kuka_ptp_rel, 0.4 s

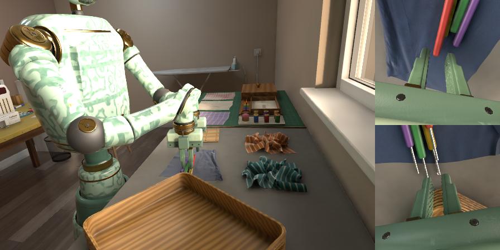R joints 48 22 -62 93 88 -120 0, 442 -103 65, -1 -1 -100, 99 15 -1, 14. L joints 36 6 -48 89 77 -135 19, 424 42 57, 0 1 -100, -99 -15 0, 23. Torso joints 370. Base. Camera 670 -792 454, -28 90 -33, 96 27 -8

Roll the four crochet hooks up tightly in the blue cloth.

R: PTP_REL {A1 -0.86, A2 -0.57, A3 -0.14, A4 -1.32, A5 -2.00, A6 1.69, A7 -1.54}
L: PTP_REL {A1 -1.25, A2 1.38, A3 -0.19, A4 -1.17, A5 -3.53, A6 5.28, A7 -4.92}
